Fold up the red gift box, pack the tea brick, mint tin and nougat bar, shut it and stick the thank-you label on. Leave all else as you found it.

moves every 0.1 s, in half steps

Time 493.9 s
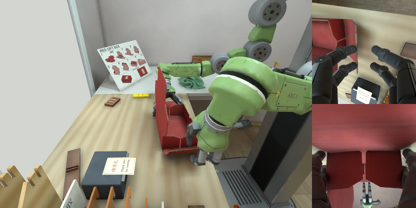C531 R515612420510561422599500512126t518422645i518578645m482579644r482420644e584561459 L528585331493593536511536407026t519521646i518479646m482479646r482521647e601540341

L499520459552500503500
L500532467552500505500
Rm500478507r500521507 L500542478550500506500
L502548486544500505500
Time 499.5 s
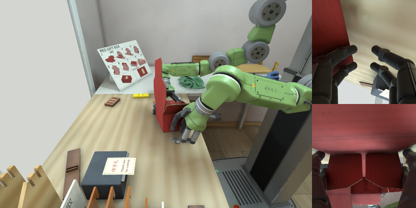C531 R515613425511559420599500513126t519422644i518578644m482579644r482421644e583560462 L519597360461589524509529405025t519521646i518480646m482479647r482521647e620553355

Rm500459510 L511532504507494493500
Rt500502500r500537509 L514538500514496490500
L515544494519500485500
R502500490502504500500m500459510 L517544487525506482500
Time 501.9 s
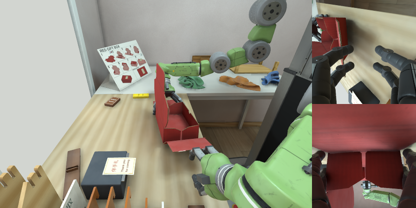C531 R515612424510560420599500513126t519422645i518578644m482578644r482422644e583560461 L530595326489572569510570429039t519528647i518473647m482473647r482527647e598544328

L502418525452500494500
Rm500460509r500540509 L502434533450500494500e521488554
L503456541448500495500
Rr500541509 L502476547446500495500
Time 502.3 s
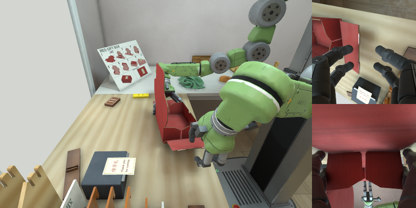C531 R515612424510560420599500513126t519422645i518578644m482578644r482422644e583561461 L531583332491593537513538408040t519528646i518472647m482472647r482528647e603541341

L503482551446498495500
L503486555450498495500
L501488565458500499500
L497494575465500500500
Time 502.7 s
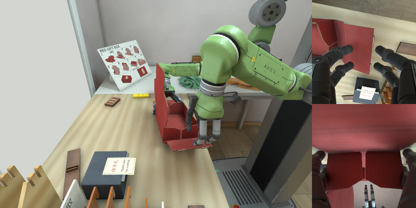C531 R515612424510560420599500513126t519422645i518578644m482578644r482422644e583561461 L531581344493600502515503401040t519528646i518472647m482472647r482528647e607544352

L491500588480500501500
L487504599491500503500
L486508605497500506500
L486514607
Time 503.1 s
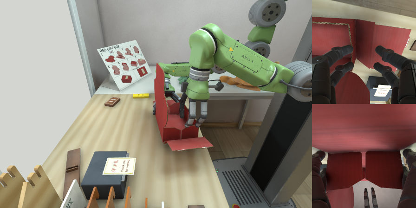C531 R515612424510560420599500512126t519422645i518578644m482578644r482422644e583561461 L528581363491599494515496401040t519528646i518472647m482472647r482528647e606545359

L486524607502500502500
L485534601
L490546583
Rr500540509 L494556560
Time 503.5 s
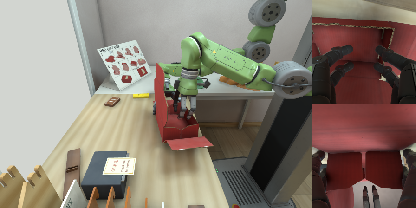C531 R515612424510560420599500512126t519422645i518578644m482578644r482422644e583561461 L525590386491599494516495401040t519528646i518472647m482472647r482528647e602547366

Rm500460510r500540510 L496568534
L498576512
L502574500
L502564498502500502500
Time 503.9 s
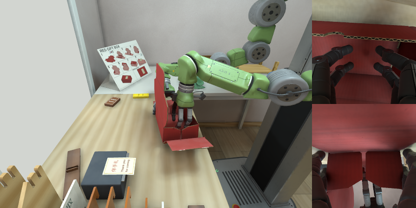C531 R515612424510560420599500512126t519422645i518578644m482579644r482421644e583561461 L524606389490599495515496401040t519528646i518472647m482472647r482528647e602554367

L502552498
L502542498
L502534498
Rm500459509r500541509 L500530500
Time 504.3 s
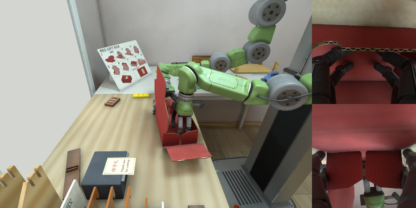C531 R515612424510560420599500512126t519422645i518578644m482578644r482421644e584561461 L524614389490599495515497401039t519528646i518473646m482472647r482528647e603558367

R502502500 L502526498
Rr500542509 L503526494
L503528494i500498503
Rr500543509 Li500497503
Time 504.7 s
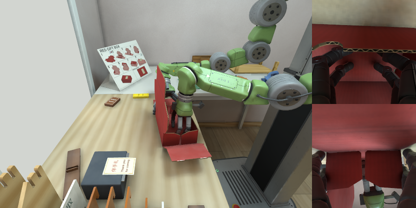C531 R515612424510560420599500512126t519422644i518578644m482577645r482421644e583561461 L524615389490599496515498401039t519528646i518474644m482472647r482528647e603558367

hold
Rr500544509 Li500496504
Rt499498499i500502499m500463508r500541509 Lt499500501
R499502504t499496498i500503498m500465508r500539508 Li500495505
R501500508500498500500t500497498m500466507
R500500514500498502500m500467507 Li500494505
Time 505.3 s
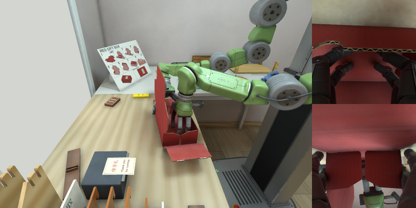C531 R515612424510560420599499512126t518420643i518580643m482577645r482421643e583561461 L524614389490599496515498401038t518528646i518474645m482472647r482528647e602558367

R497498520500496502500m500469507r500538509 Lt500500501
R496498522m500470507 Li500494505
R497498520m500471507 Li500494504
Rm500472507r500537508
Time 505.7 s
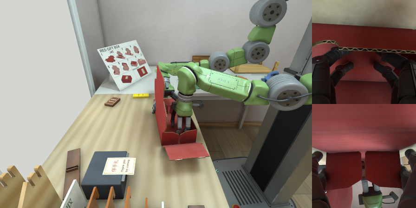C531 R515612426511560421599499514126t518419642i518581642m482576645r482421643e582560462 L523614389490599498515500401039t518527647i518471646m482472647r482528647e602558367

Rm500473506
Rm500474506r500536508
Rm500474506r500535508 Lt500502500i500498503
R500498510t500504503i500498502m500488505r500516506 Lt500503500i500499503
Rt500504502i500497501m500495502r500506503
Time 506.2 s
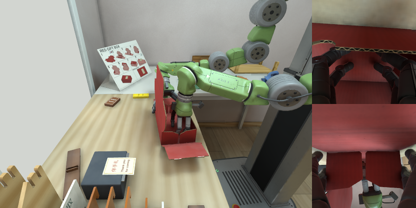C531 R515612426511560421599500514126t518420643i518581643m482578644r482422643e582560462 L523614390490599499515500401042t518527647i518469647m482472647r482528647e602558367

Rt500511504i500486505m500486505r500515505 Li500500504
Rt500517505i500474507m500474507r500527508
Ri500478506m500475507r500526508
Rt500506502i500491503m500482506r500520507 Lt501501500i500499503
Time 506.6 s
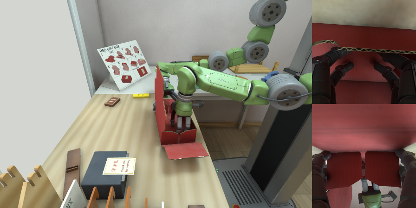C531 R515612428512560421599500514119t518431647i518566648m482576645r482421643e581560463 L523614390489599499515500401042t518529647i518471647m482472647r482528647e602558367

Rt500499500i500499500m500489504r500514505 Lt500499500
Rt500497499i500504499m500493503r500510504 Lt500499500i500500503
Rt500495498i500507498m500495502r500507503
Rt501494498i500508497m500497501r500505502 Lt500499500
Rt501494498i500508497m500499500r500504502
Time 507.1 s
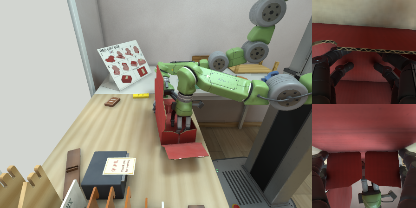C531 R515612428512560421599500515126t518426646i518573646m482577645r482419643e581560463 L523614390489599499515500401042t518528647i518471647m482472647r482528647e602558367

R500500500500500502500t500495498i500507497r500503501
Rm500501500
Rt500498499i500504499m500501500r500503501 Li500501503
Rt500500501i500500501m500500501r500504503
